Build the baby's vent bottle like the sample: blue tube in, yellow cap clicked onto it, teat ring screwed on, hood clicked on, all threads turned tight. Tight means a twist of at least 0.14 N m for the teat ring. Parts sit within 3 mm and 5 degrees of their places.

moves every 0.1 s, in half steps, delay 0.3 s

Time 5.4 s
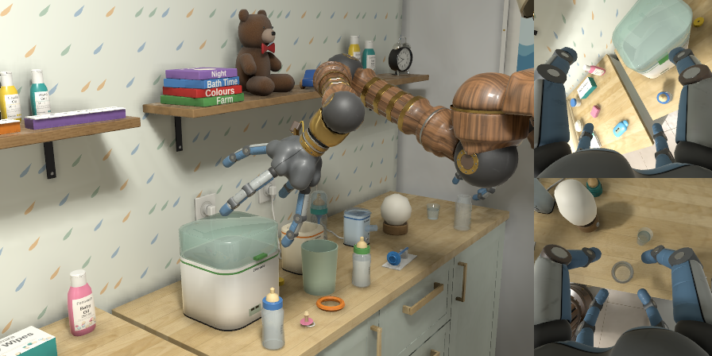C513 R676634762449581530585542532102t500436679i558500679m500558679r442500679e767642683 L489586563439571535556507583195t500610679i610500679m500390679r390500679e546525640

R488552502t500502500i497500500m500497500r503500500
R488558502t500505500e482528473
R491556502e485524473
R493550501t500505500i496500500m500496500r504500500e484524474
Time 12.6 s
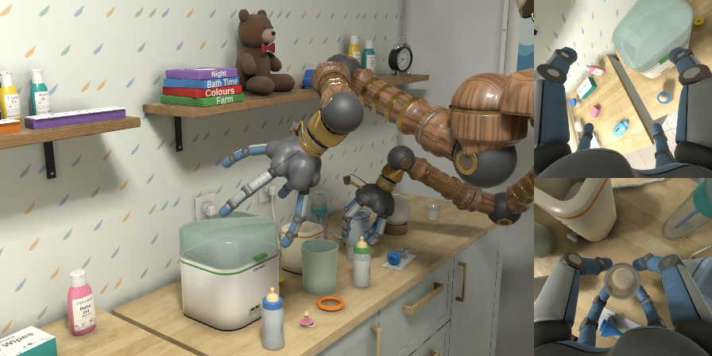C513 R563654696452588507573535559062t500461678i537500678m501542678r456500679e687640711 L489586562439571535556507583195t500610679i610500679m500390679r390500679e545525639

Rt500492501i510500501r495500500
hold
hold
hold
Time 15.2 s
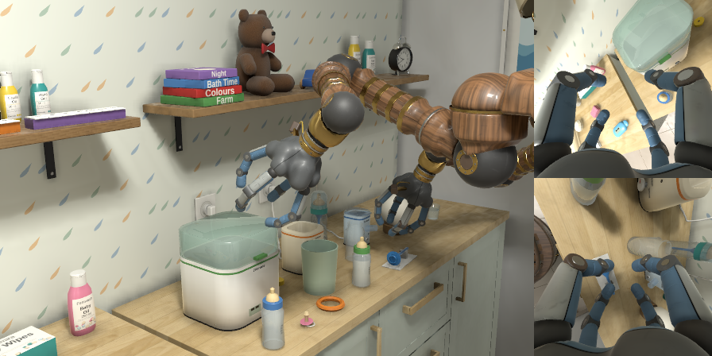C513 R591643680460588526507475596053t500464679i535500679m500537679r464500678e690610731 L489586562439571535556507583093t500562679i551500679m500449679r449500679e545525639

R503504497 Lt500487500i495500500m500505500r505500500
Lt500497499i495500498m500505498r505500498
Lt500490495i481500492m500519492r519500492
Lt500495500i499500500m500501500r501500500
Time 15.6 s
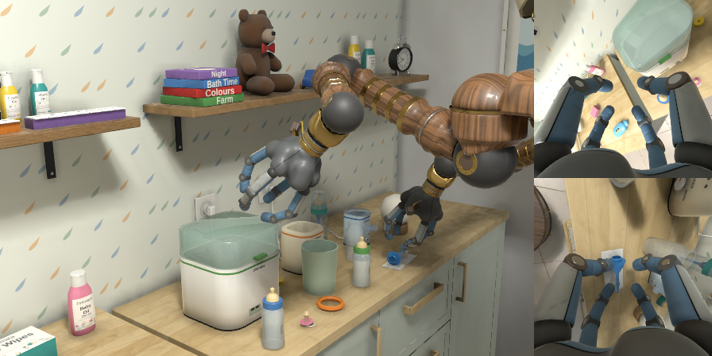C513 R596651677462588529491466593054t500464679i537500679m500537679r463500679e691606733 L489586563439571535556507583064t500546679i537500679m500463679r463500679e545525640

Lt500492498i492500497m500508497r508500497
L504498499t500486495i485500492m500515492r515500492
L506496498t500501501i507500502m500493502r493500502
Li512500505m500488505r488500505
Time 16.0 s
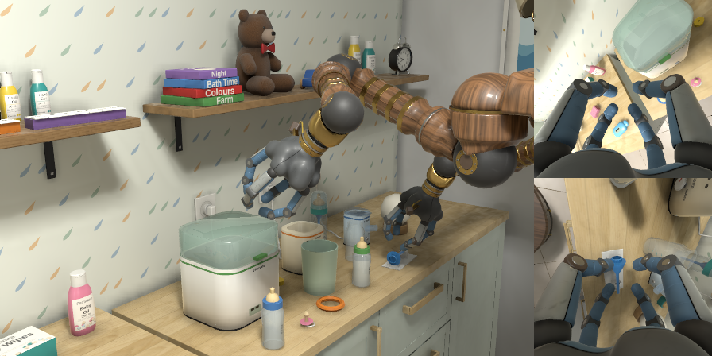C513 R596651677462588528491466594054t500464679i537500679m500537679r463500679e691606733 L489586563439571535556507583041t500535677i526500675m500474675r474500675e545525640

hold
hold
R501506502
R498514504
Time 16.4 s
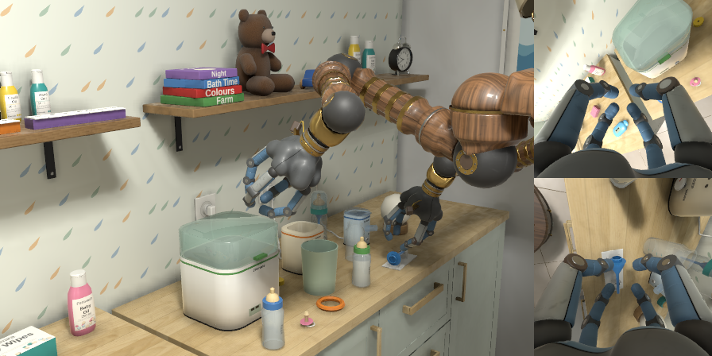C513 R596651677463588528491466594054t500464679i537500679m500537679r463500679e691606733 L489586562439571535556507583041t500532677i528500676m500472676r472500676e545524639

R495526507
R493536511t500502500i498500500m500498500r502500500
R493542511500498500500t500503499i495500498m500495498r505500498e516512497
R495544510t500501500i498500500m500498500r501500500e516510497
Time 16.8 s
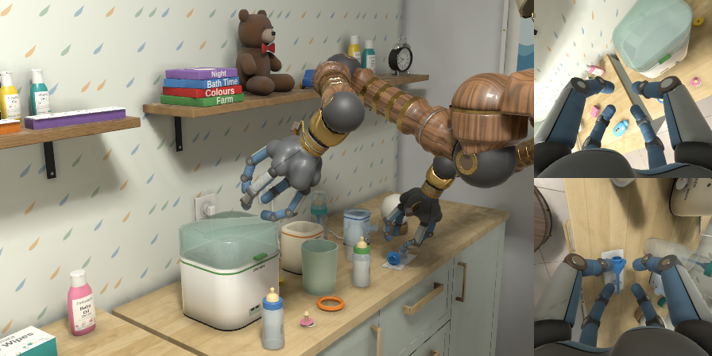C513 R595653678463588528491466594054t500464679i537500679m500537679r463500679e691606733 L489586562439571535556507583050t500535679i534500679m500466679r466500679e545524639

R497538505e513512497
R500528503t500502501i499500501m500499501r500500501e510510497
R503518500t500504500i495500500m500495500r504500500
R502510499t500505500r504500500
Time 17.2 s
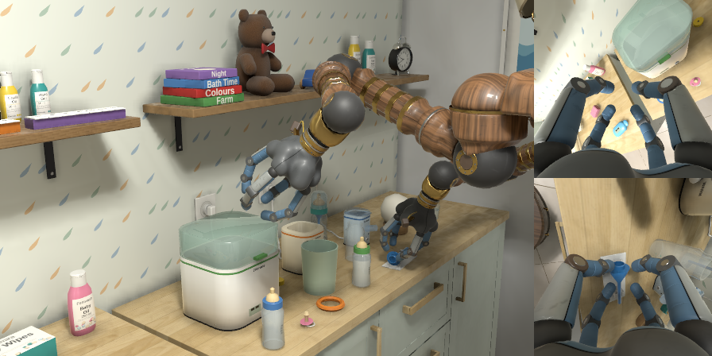C513 R594662680463588528490466594049t500466678i534500678m500534678r466500678e694609732 L489586562439571535556507583050t500535679i535500679m500465679r465500679e545524639

R502504499t500506500i495500500m500495500r505500500
Rt500505500i495500500m500495500r504500500
Rt500505500i495500500m500495500r504500500
Rt500499500i500499500m500495500r505500500
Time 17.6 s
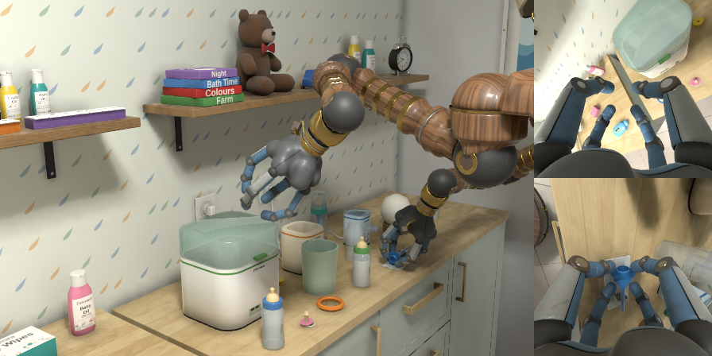C513 R593666681463588528490466594042t500469679i531500679m500531679r468500679e695611732 L489586562439571535556507583050t500535679i535500679m500465679r465500679e545524639

Rm500500499
Rt500499499m500500499r505500500
Rt500507497i491500496m500492496r505500497
Rt500511496i485500494m500486494r510500494
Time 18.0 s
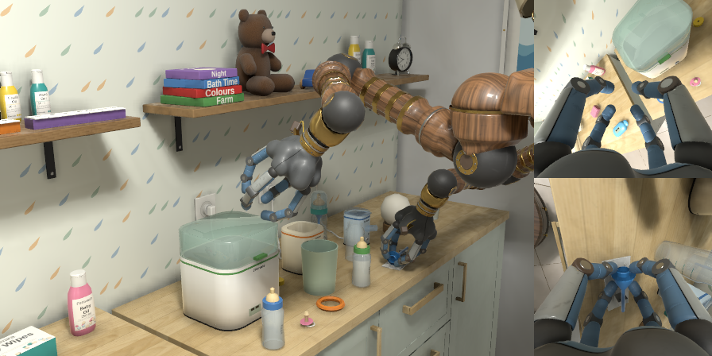C513 R593667681462588528490466594036t500472680i529501680m500528680r473500679e696611732 L489586562439571535556507583050t500535679i535500679m500465679r465500679e545524639

Rt500511496i484500493m500485494r511501493
R500492500r511501494
R500482500500502503500i486498494r511501495
R496462501498504504500
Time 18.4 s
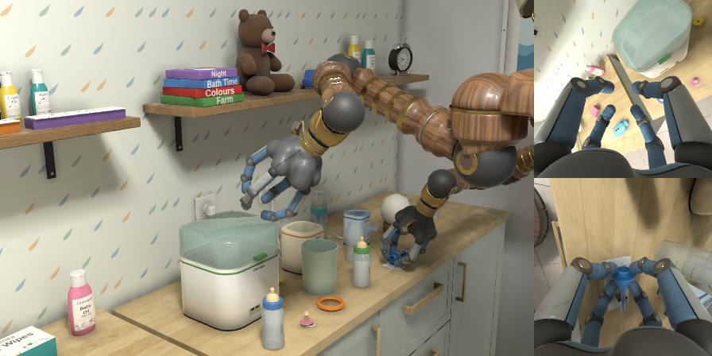C513 R593667681463588528490466594034t500473679i528501679m500527679r475499678e696611732 L489586562439571535556507583050t500535679i535500679m500465679r465500679e545524639

R493442504496508508500e497488505
R481420508491516518500e504492505
R466406516486522530500i485498493m500486494r511502495e512506498
R453400522479532541500t500511495i483498492m500484492r513502494e521530490
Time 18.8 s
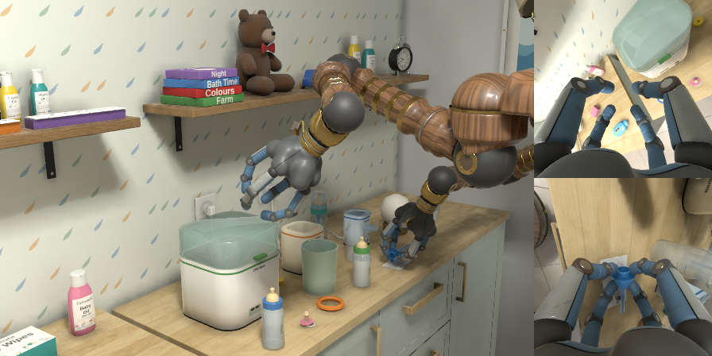C513 R592663681462588528492467594032t500474679i528501679m500526679r475499678e695611732 L489586562439571535556507583050t500535679i535500679m500465679r465500679e545524639

R442402528472538550500t500512494i481498491m500482491r515502493e523550478
R432408531464540557500i481498490r515502492e526568465 L502498499
R428416532458542559500t500513494m500482491e520588452
R426426533452540561500e517598436
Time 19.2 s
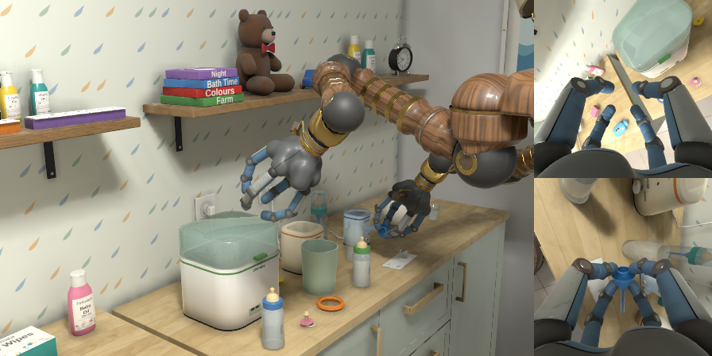C513 R585643684449582526514478596032t500474679i527501679m500526679r475499678e697612731 L489586562439571535556507583050t500535679i535500679m500465679r465500679e545525639

R428436532451534562500e513602426
R432450531452528558500e507600418
R440466525457522552500e501596411
R455482517467516538500i481496491m500481491r514503493e495584410
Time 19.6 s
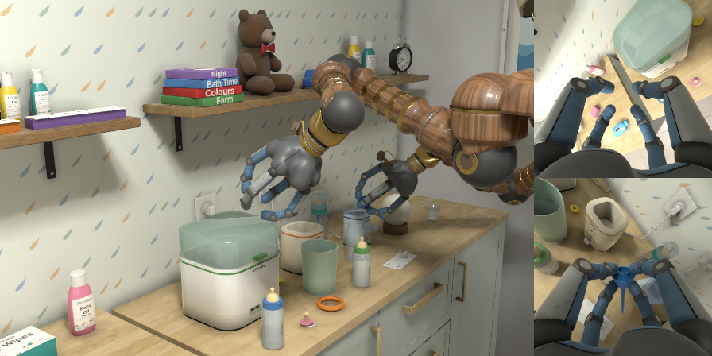C513 R568624691426563523544521587032t500474679i527501679m500526679r476499678e700629722 L489586562439571535556507583050t500535679i535500679m500465679r465500679e545524639

R474496509479508525500e493570417
R490502503490504513500e496544446
R498502501
hold
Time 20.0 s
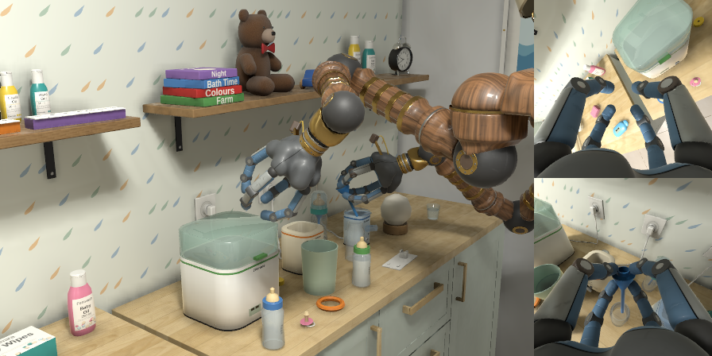C513 R555615697411541520543561566032t500474679i527501679m500526679r476499678e699647705 L489586562439571535556507583050t500535679i535500679m500465679r465500679e545524639

R502500499501500502500t500509495i486497493m499487493r508503496
hold
R503498497
R507500496502500499500t500509496i486496493e498504494
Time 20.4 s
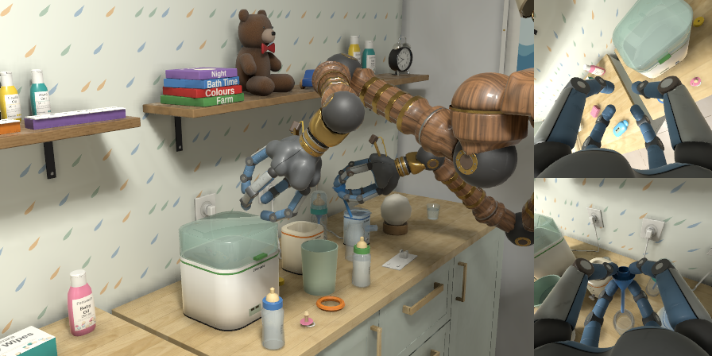C513 R553616698409537520541567562032t500474679i527501679m500525679r476499678e698653698 L489586562439571535556507583050t500535679i535500679m500465679r465500679e545524639

R513504497502500496500e497512484
R517514496e502528462
R522526495502498499500e508542435
R525538495e516554411
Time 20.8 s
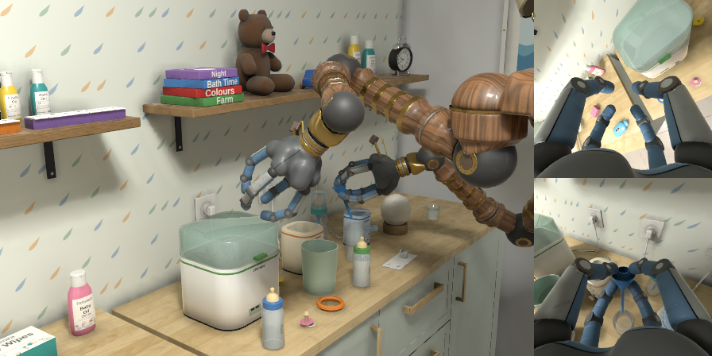C513 R553616698409537521541566563032t500474678i527501679m500526678r475499678e698654697 L489586562439571535556507583050t500535679i535500679m500465679r465500679e545524639

R526546494501500502500e524552404
R522548495501502504500e529544410
R519544497502502506500
R516538497501500504500
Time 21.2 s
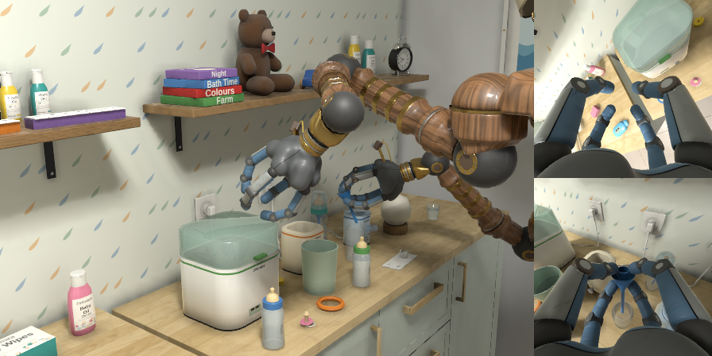C513 R557622697410538520541565564032t500474679i527501679m500526678r475499678e700663683 L489586562439571535556507583050t500535679i535500679m500465679r465500679e545524639

R513528497500500503500
R509518498
R507510499500500500500t500508496i489497495m499490495r506503497
Rt500503499i496499499m500496499r502501499
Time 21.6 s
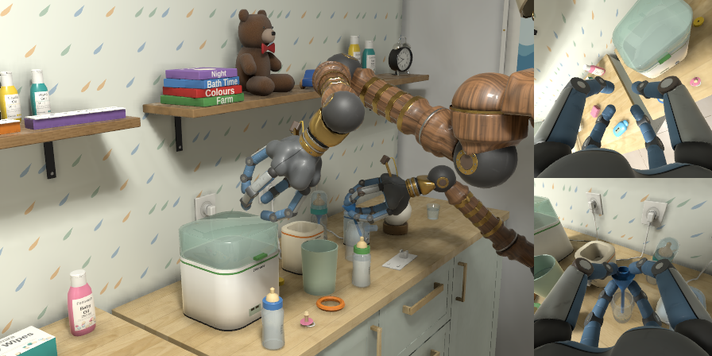C513 R561631696408534521539566565032t500474679i527501679m500526678r475499678e706671663 L489586562439571535556507583050t500535679i535500679m500465679r465500679e545525639

Rt500499500i501500500m500501500r499500500
R506496498t500498500i501500500m500501500r499500500
R509492498t500500499i499500499m500499499r501500499
R507492499i499499499m500499499r500500499
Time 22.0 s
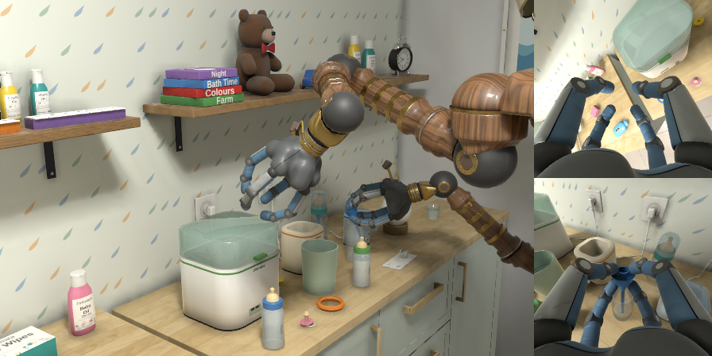C513 R562634696408533521539566565033t500474679i527501679m500526679r474499678e706673656 L489586562439571535556507583050t500535679i535500679m500465679r465500679e545525640

R506494500t500498500i502499500m500502500r498501500
Rt500491500i508499499m500509499r490501500
R500498500t500484500i515499499m500516500r484501501
R500498500t500482500i518499499m500518500r481501501
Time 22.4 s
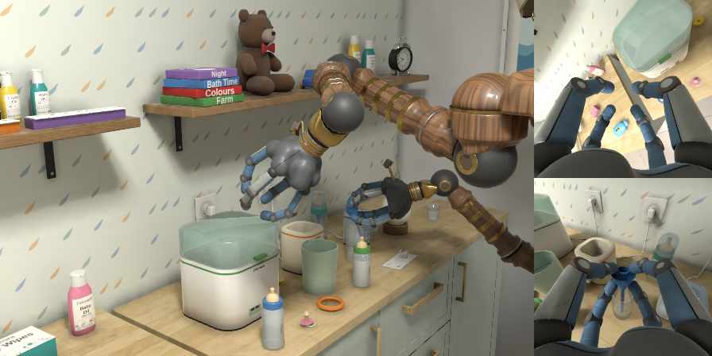C513 R563633696408534521539566565036t500472679i529501679m500528679r473499678e706673656 L489586562439571535556507583050t500535679i535500679m500465679r465500679e545525640

Rm500514501
Rr492500500
Ri503500501
hold
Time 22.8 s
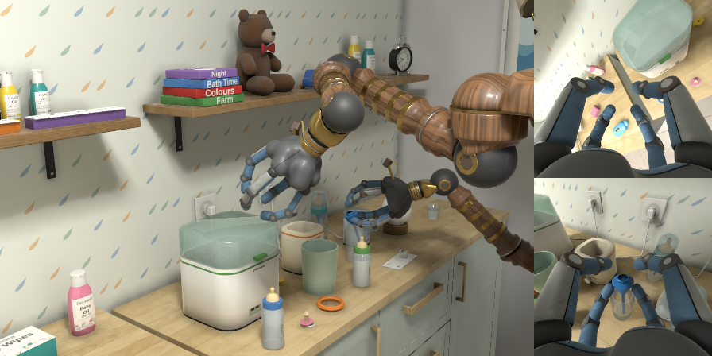C513 R562633696408534521539566565064t500457679i542500678m500541678r459500679e706673658 L489586562439571535556507583050t500535679i535500679m500465679r465500679e545525640

hold
R504498499 L504496502
R509492498 L505490509502498499500
R517482496e505498509 L508482522502496496500
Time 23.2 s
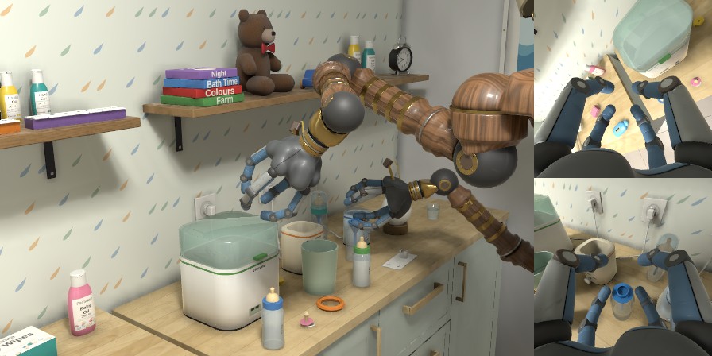C513 R562633696408534521539566565078t500451679i549500679m500548679r451500679e706673658 L489586562439571535556507583050t500535679i535500679m500465679r465500679e545525640

R530468495e509496516 L516478550501492492500
R538460499e511494525 L522482576502488487500
R544468518502498496500e516486547 L527494597504484483500
R546480539505498490500e525478570 L528506607505482481500
